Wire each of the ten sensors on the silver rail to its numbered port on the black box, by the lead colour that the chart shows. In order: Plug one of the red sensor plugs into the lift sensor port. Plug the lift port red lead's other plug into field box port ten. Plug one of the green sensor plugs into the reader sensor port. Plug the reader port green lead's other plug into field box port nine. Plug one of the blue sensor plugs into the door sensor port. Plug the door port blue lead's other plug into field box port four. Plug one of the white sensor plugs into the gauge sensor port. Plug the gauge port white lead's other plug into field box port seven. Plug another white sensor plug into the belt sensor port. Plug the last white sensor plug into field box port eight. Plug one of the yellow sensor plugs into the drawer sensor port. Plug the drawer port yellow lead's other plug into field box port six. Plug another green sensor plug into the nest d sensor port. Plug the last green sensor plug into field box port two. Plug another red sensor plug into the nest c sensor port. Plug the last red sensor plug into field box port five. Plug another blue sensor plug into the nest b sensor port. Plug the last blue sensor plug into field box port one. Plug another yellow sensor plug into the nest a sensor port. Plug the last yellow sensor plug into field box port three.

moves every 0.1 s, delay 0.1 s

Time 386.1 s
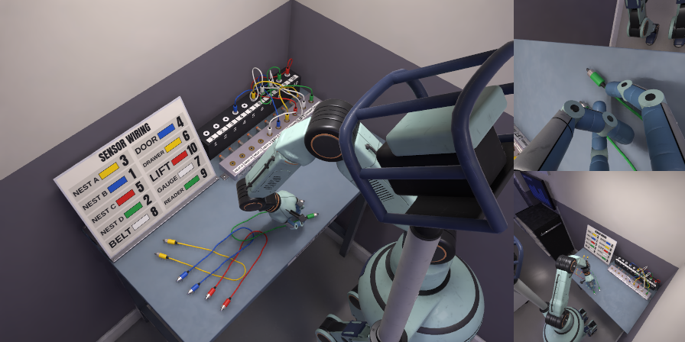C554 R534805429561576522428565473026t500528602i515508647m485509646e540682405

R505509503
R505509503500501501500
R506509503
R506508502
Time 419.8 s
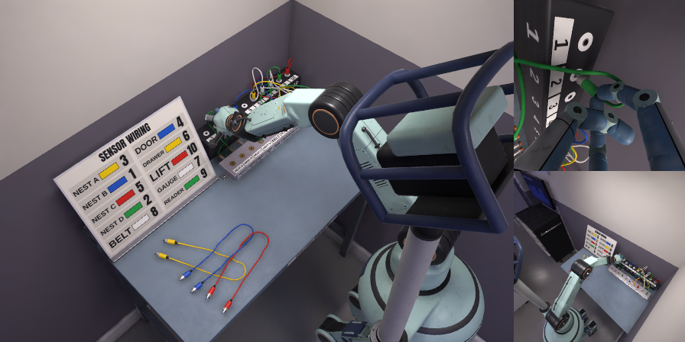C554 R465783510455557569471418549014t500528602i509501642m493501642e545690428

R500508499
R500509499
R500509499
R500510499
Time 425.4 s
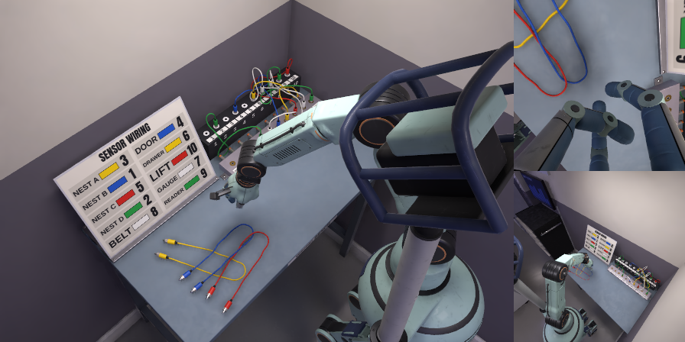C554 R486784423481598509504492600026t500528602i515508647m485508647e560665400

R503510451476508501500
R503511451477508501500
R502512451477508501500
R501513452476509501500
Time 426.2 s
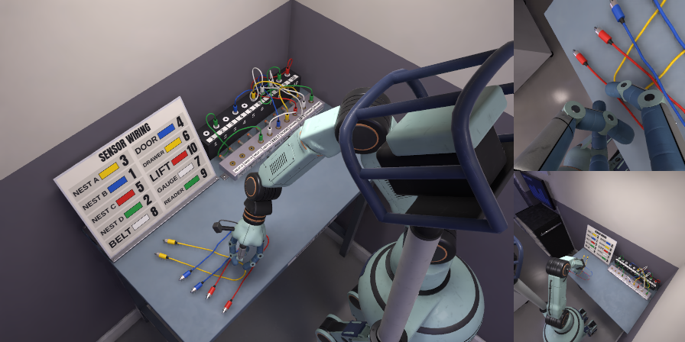C554 R488794382475585454528551581025t500528602i515508647m485508647e553670400

R493521474489510500500
R493517483494506500500
R494513490
R497507495
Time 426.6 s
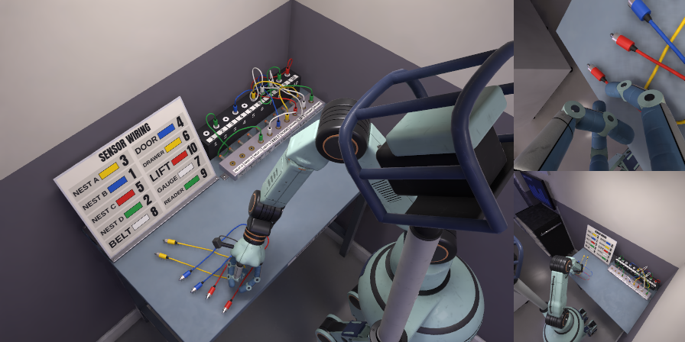C554 R485803369468577444539564566026t500529602i515508647m485508647e544676400

hold
hold
hold
R498504499
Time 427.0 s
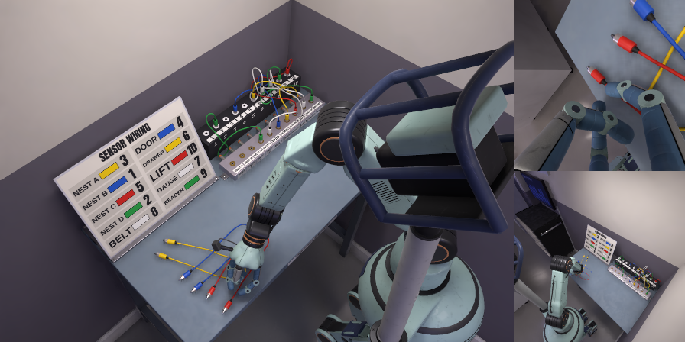C554 R485805368468577444539564566025t500528602i515508647m485508647e542678399

R496507497
R495509495
R496510494500500501500
R496510494
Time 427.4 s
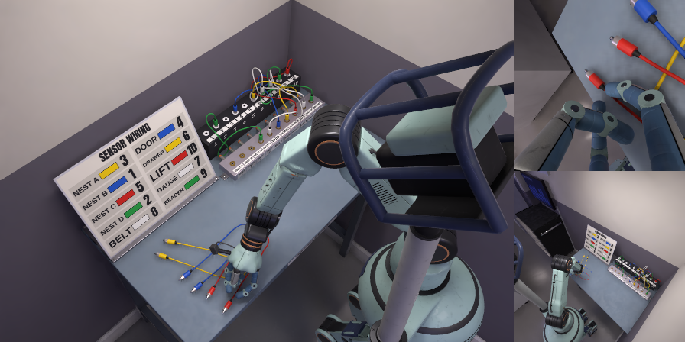C554 R483808366468577444539564566026t500529602i515508647m485508647e540680399

R496509494
R497508495
R498507497
R499507499
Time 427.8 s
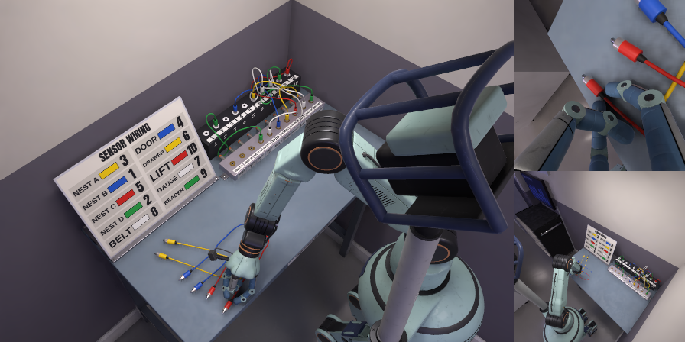C554 R482811364467576444538565566026t500528602i515508647m485508647e536683398

R500507500i502503500m499502501
Ri503506501m498506502
Ri504511503m497511503
Ri505516504m496516504
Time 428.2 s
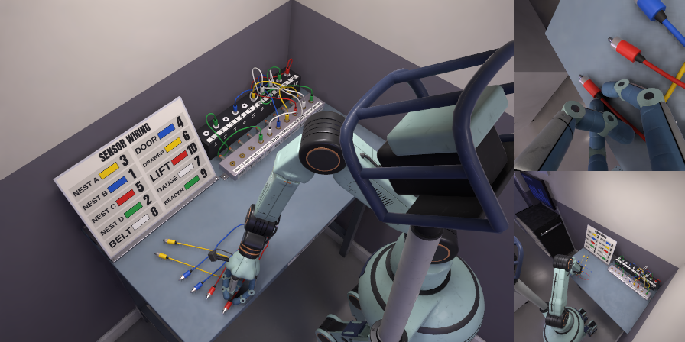C554 R482813364467576444538565566022t500529602i514504645m486504645e535684398

Ri505519505m495520505
R500505500t500500499i505520504m495521504
hold
Ri486493494m514493494
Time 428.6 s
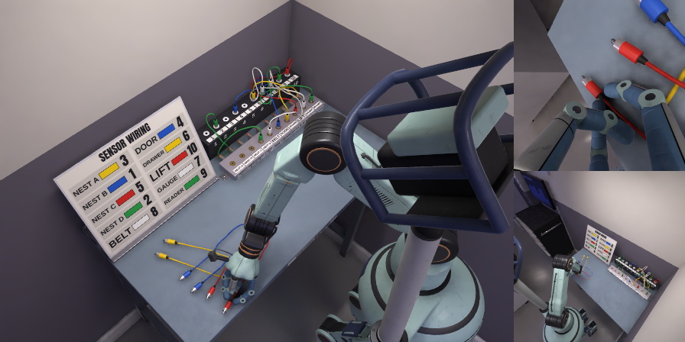C554 R482812364467576444537565566024t500528602i514507645m486507645e536684398

Rt500500501i484491490m517491490
hold
Ri491498495m509498495
Ri490500495m510499495
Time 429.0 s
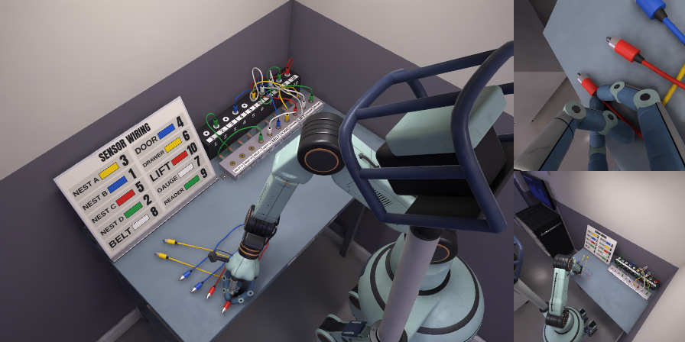C554 R482814364467576444538565566014t500528602i508501642m492501642e535685398

Rt500500499i489499495m511499494
Rt500500498i489498494m512498493
hold
hold
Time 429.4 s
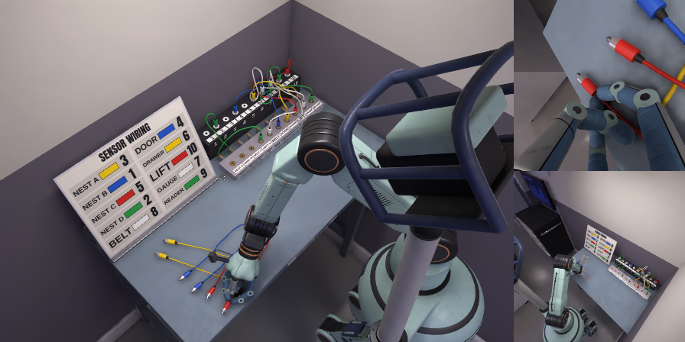C554 R482814364467576444538565566014t500528601i508501642m492500642e535685398

hold
hold
R500498501
R500488505
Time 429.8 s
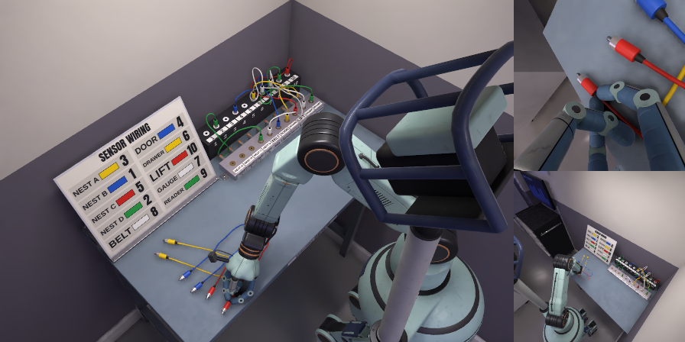C554 R482814364467576444538565566014t500528601i509501642m492500642e535685398

R501476510
R502467512
R502461513
R502454515498502501500
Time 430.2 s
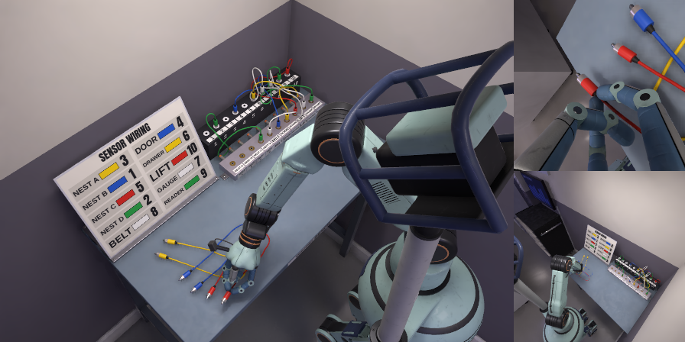C554 R482802368467576444538565566014t500528601i509501642m492500642e541679399

R502447518497504503500
R503444521496506504500
R503442522495507505500
R503442525494508506500
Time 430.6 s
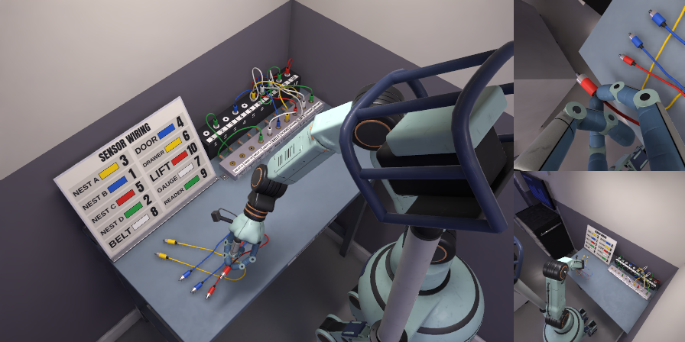C554 R483778377459572444539570560014t500528601i508501642m492500642e558666399

R504442527494509506500
R504442528494509507500
R504442527493509507500
R503442525493509507500
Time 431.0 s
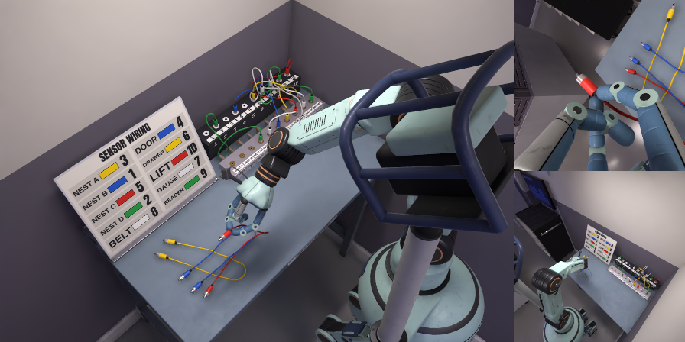C554 R485752389445562444539579548014t500528601i508501642m492500642e577657397

R502442524494510507500
R502441522494510507500
R503440519493509507500
R502439516493509507500
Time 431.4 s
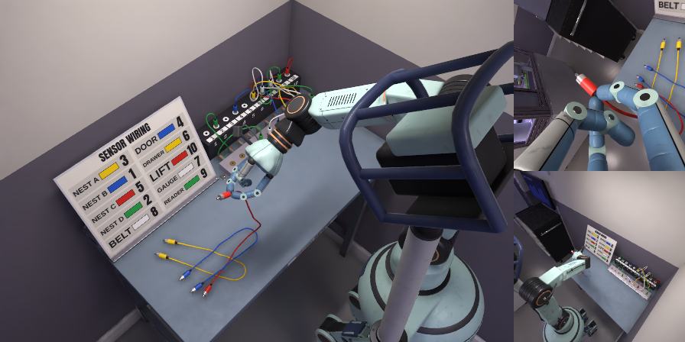C554 R486726399431550448537586534014t500528601i509501642m492500642e592653391

R501438514494510507500
R502437512494509507500
R504436511494508507500
R506437511496506505500
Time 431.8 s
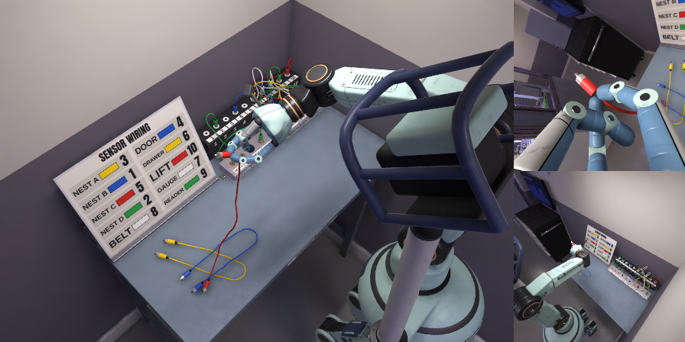C554 R487697405420538454532593521014t500528601i509501642m492500642e603651384

R508437511497505503500
R511443512497504503500
R515448514498503503500
R518456517498503503500
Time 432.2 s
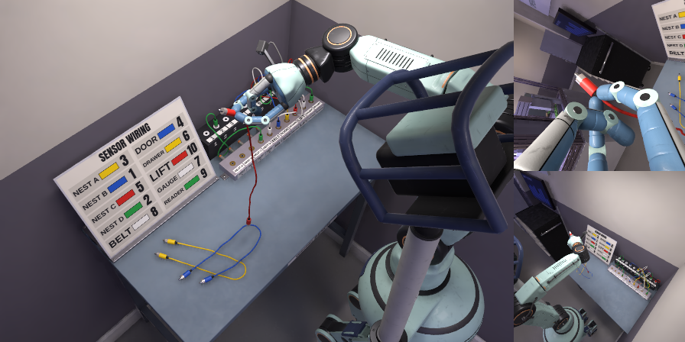C554 R491671410415532459528595515014t500528601i508501642m492500642e608651378

R520465518
R521475518499501501500
R520483518
R520491518
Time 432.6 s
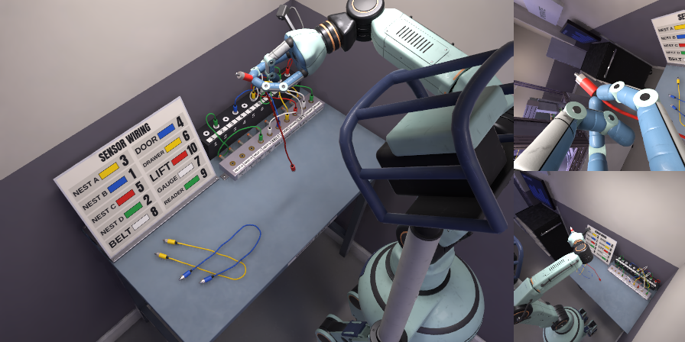C554 R500656418413530461527596512014t500528601i508501642m492500642e607652375

R520496519
R520499518
R519500517
R517501516
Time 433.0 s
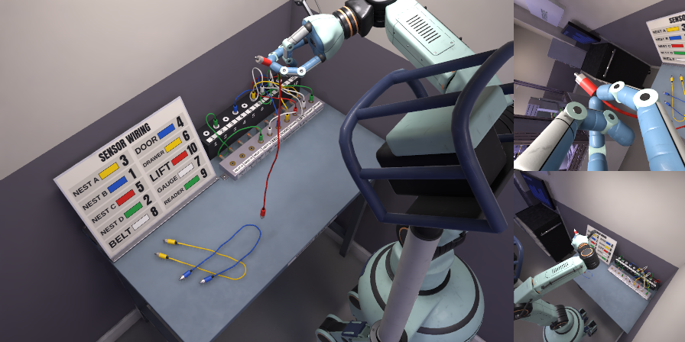C554 R509654426413530461527596512014t500528601i508501642m492500642e603652375

R515501514
R509501508
hold
hold
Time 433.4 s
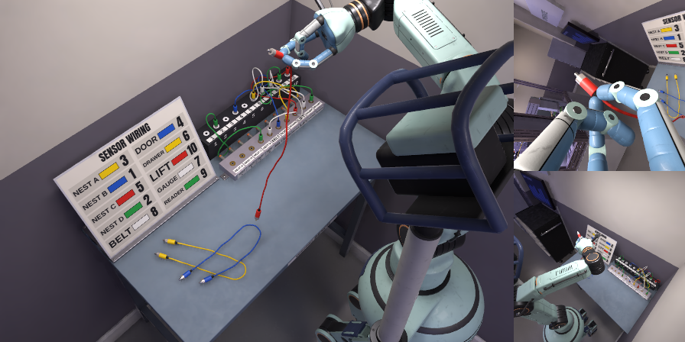C554 R514655431413529460527596512014t500528601i508501642m492500642e601652376

R500500500
hold
hold
hold
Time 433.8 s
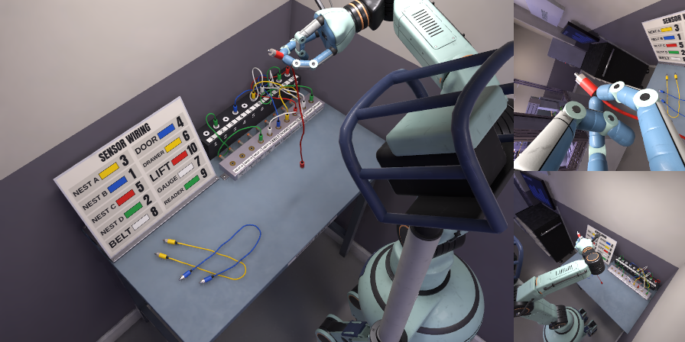C554 R514655431413530460527596512014t500528601i508501642m492500642e601652377

hold
hold
hold
hold
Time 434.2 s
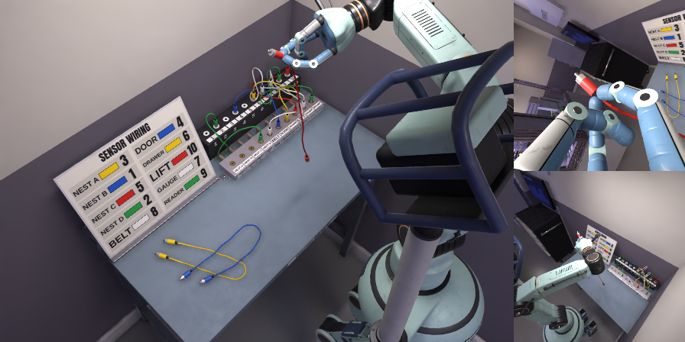C554 R514655431413530460527596512014t500528601i508501642m492500642e601652377

hold
hold
hold
hold
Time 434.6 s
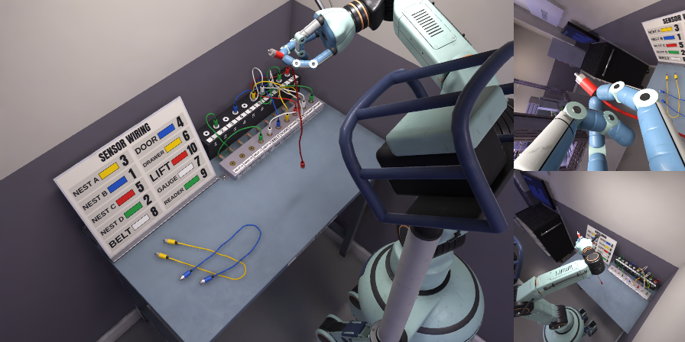C554 R514655431413530460527596512014t500528601i508501642m492500642e601652377

hold
hold
hold
hold
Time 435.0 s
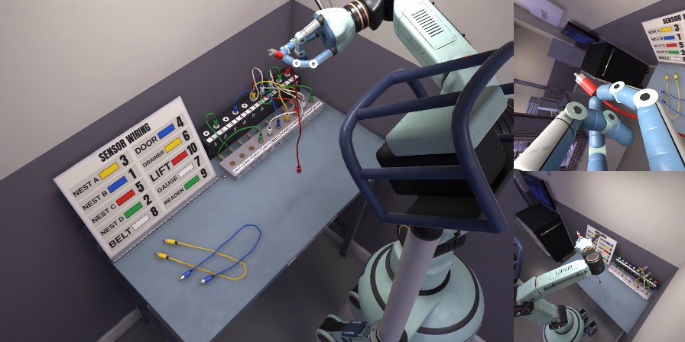C554 R514655431413530460527596512014t500528601i508501642m492500642e601652377

hold
hold
hold
hold
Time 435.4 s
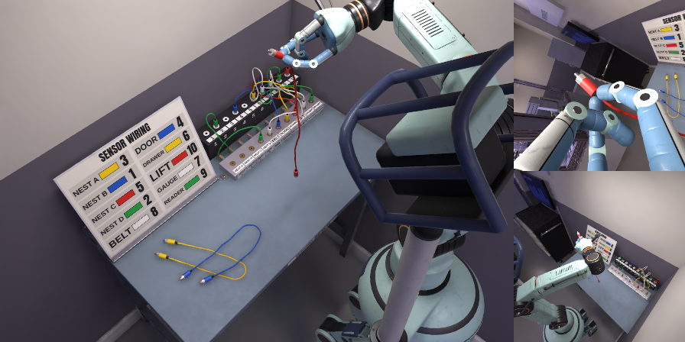C554 R514655431413530460527596512014t500528601i508501642m492500642e601652377

hold
hold
hold
hold
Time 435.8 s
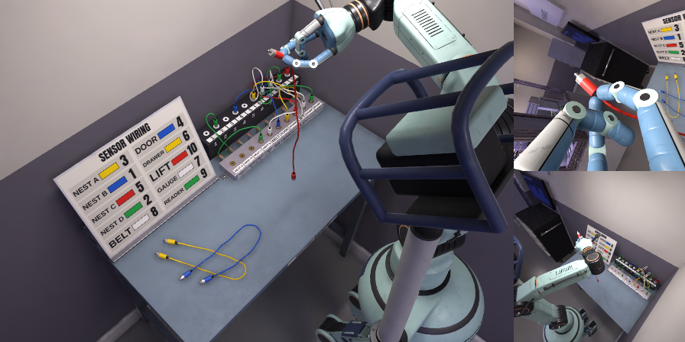C554 R514655431413530460527596512014t500528601i508501642m492500642e601652377

hold
hold
hold
hold
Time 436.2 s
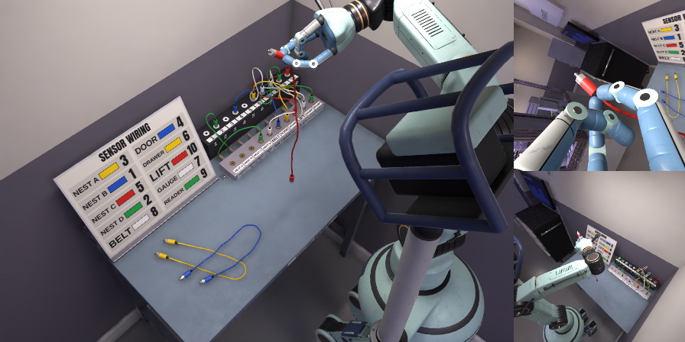C554 R514655431413530460527596512014t500528601i508501642m492500642e601652377

hold
hold
hold
hold
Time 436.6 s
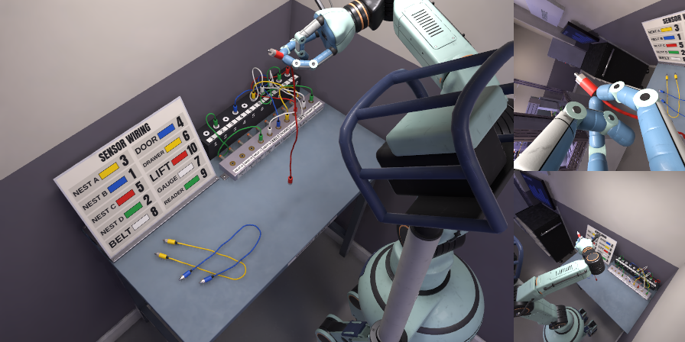C554 R514655431413530460527596512014t500528601i508501642m492500642e601652377

hold
hold
hold
hold
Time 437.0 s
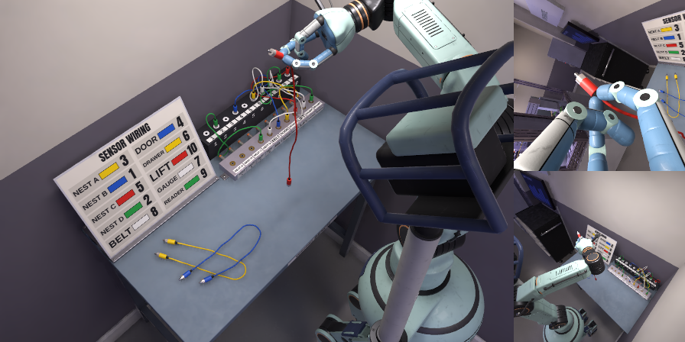C554 R514655431413530460527596512014t500528601i508501642m492500642e601652377

hold
hold
hold
hold
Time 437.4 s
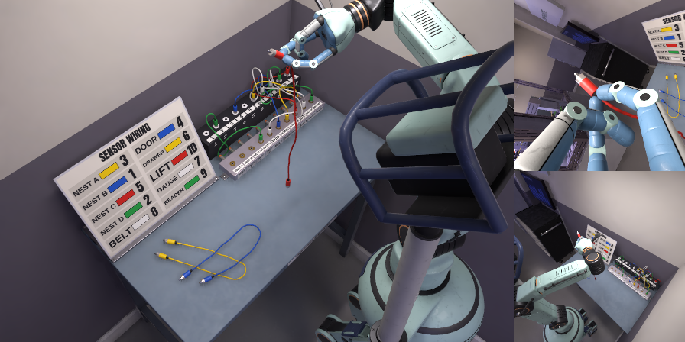C554 R514655431413530460527596512014t500528601i508501642m492500642e601652377

hold
hold
hold
hold
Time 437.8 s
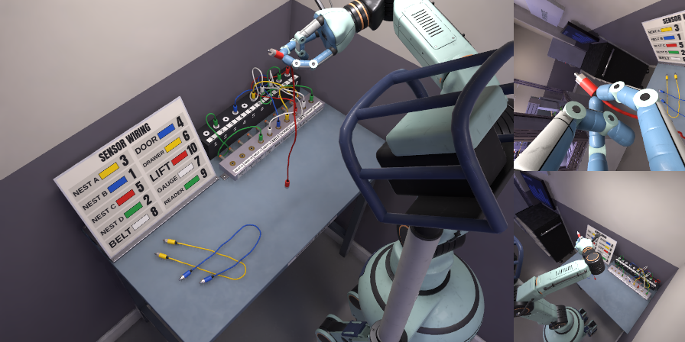C554 R514655431413530460527596512014t500528601i508501642m492500642e601652377

hold
hold
hold
hold
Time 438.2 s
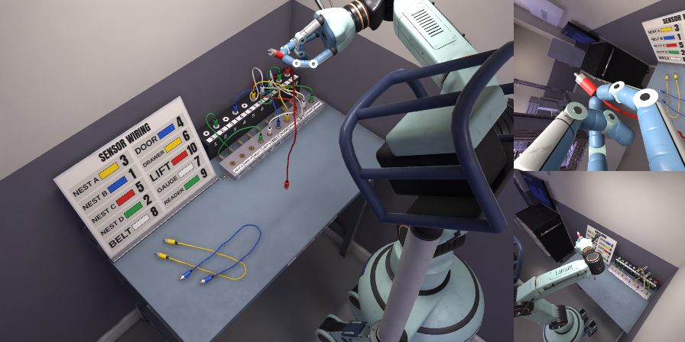C554 R514655431413530460527596512014t500528601i508501642m492500642e601652377

hold
hold
hold
hold
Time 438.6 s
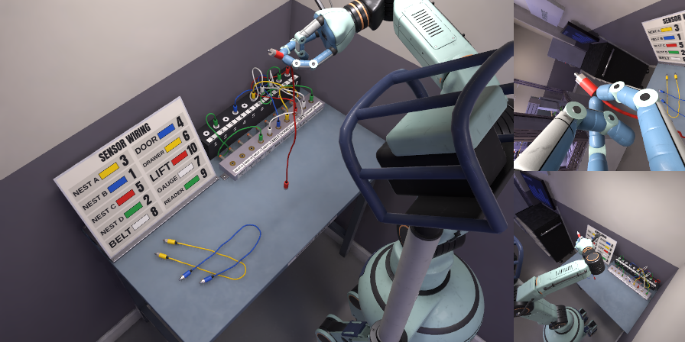C554 R514655431413530460527596512014t500528601i508501642m492500642e601652377

hold
hold
hold
hold
R500512500
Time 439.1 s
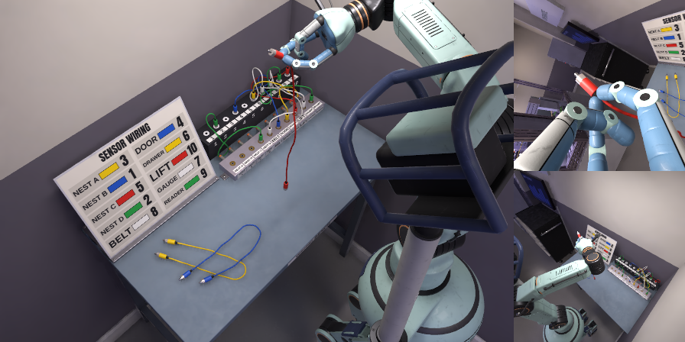C554 R514655431413530460527596512014t500528601i508501642m492500642e601652377

R500525500501499500500
R500533500508497496500
R499538500516495490500
R499547500520493488500
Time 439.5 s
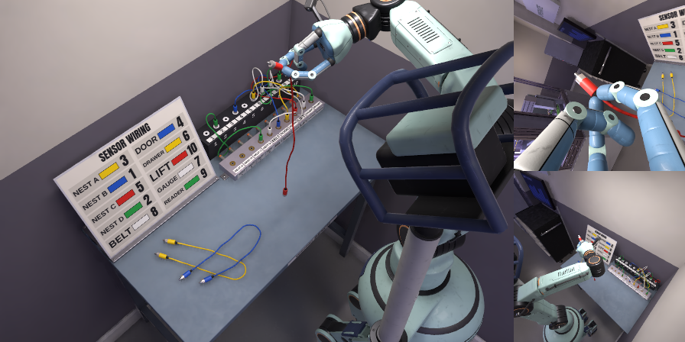C554 R514664431414533460529594517014t500528601i508501642m492500642e601652376

R499554501521493487500
R499558503521493487500
R498560506522493487500
R497560510522493487500
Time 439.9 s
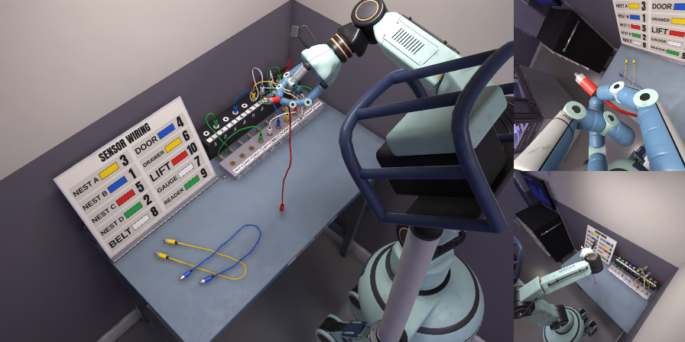C554 R514688432427559466541578548014t500528601i508500641m492500642e602651377

R495558513523493487500
R494554517522493487500
R493551521522493487500
R492548526522493487500
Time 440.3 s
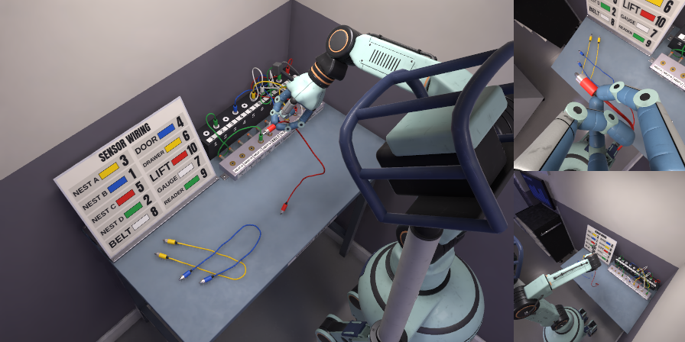C554 R512711437441578480545553572014t500528601i508500641m492500642e601651382

R490545529523493487500
R489542533523493487500
R488540537522494487500
R487540541522494488500
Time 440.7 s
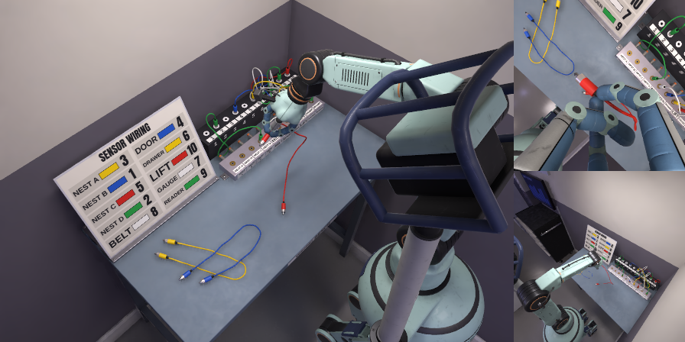C554 R508735451460592506541512590014t500528601i508500641m492500642e594653391

R486539543523493488500
R487539543523493488500
R488540541523494488500
R488542538523494487500
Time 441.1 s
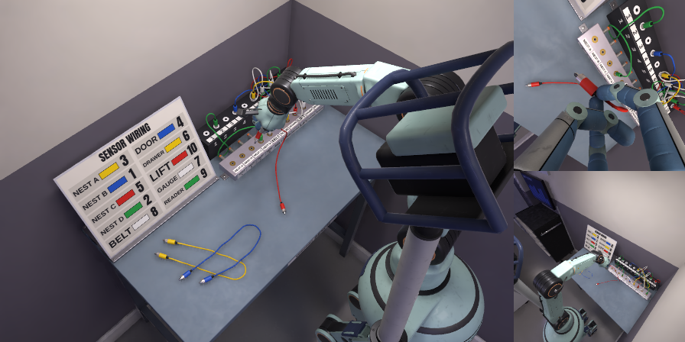C554 R503752470475591533530475592014t500528601i508500641m492500642e580657401

R489543534523494488500
R490544530522493489500
R492543526520494490500
R493541523518495491500
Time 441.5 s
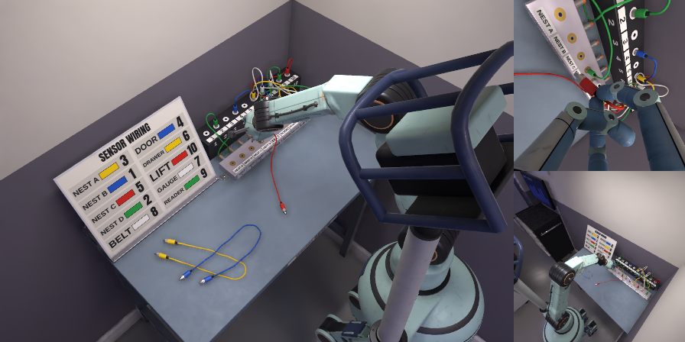C554 R498771486486580558512443581014t500528601i508500641m492500641e563667411

R494535519517496492500
R496529515515496493500
R498523511513496495500
R499515507508498497500
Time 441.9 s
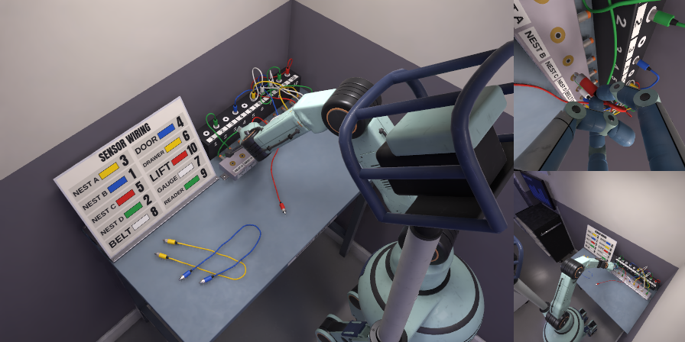C554 R495787494491566575498425566014t500528601i508500641m492500641e549679418

R499508504
hold
R501500501501500501500
hold
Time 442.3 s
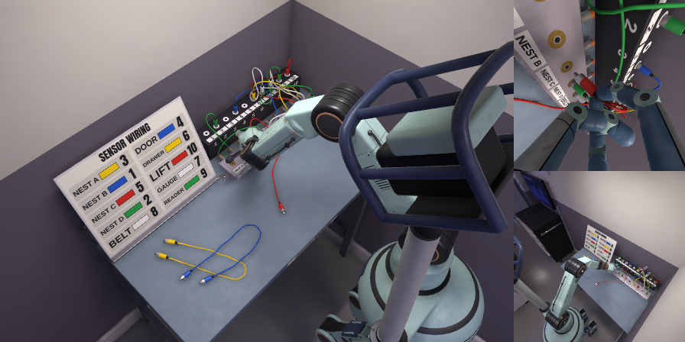C554 R494791496491561579494420560014t500528601i508500641m492500641e546684420

hold
Rt500500501i488498495m512498494
Ri483495488m517495488
Rt500500502
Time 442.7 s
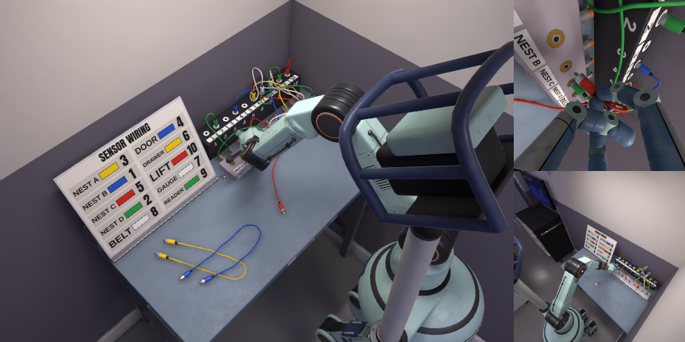C554 R495791496490560579495420560014t500529601i509500642m493500641e546684420

Rt500500501
Ri484498490m516498490
Rt500500498
Rt500499498
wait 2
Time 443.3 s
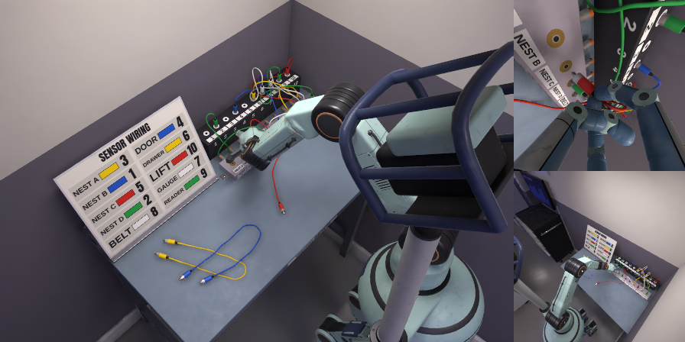C554 R495791496490560579495420560014t500529601i508498640m493497640e546684420

hold
R500503501501500499500
R501506501502500499500
R501507501503500499500
R501507501504500499500
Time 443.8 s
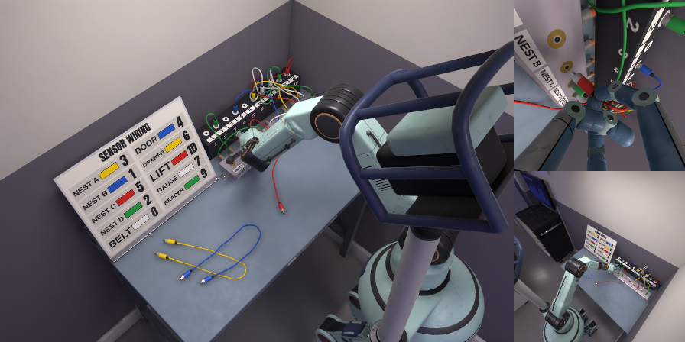C554 R495792496491559580494419559013t500528600i508498640m493497640e545685420

R501506501
R500505501502500500500
R500503501
hold
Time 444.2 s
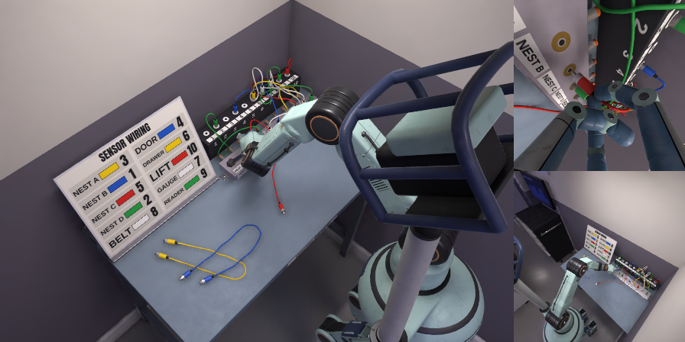C554 R495795497492556583494417555013t500527601i508498640m493497640e543688421

hold
R500501500500500499500
R500502500500500498500
R500503500
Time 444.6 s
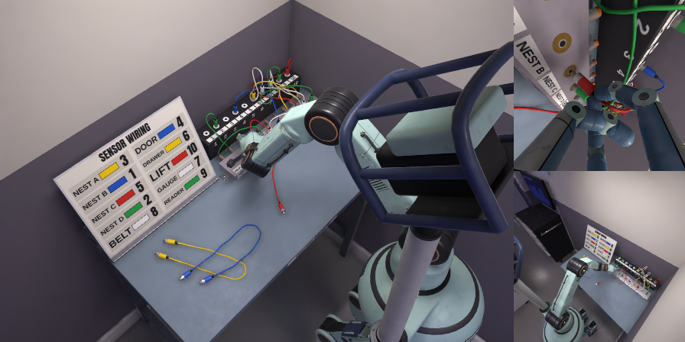C554 R495795497492555583493417555013t500528600i508498640m493497640e542688421

R500503500
R500502500
hold
R500501500
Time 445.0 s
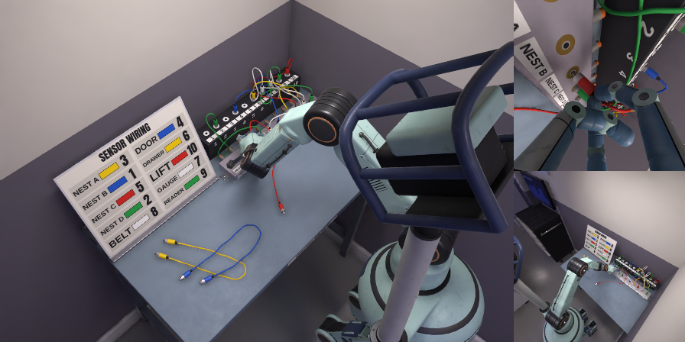C554 R495796497493555583492417555013t500527601i508498640m493497640e542689421

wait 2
R500503500
R500505500
R500506499
R500507499
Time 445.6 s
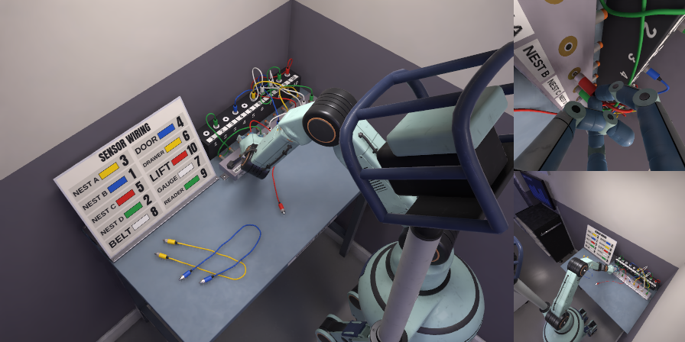C554 R495797497493555583492417555013t500528600i508499640m493498640e541690422

R500508499
R499509500
R499510500t500501502
R500510499t500500499i484493489m516493489
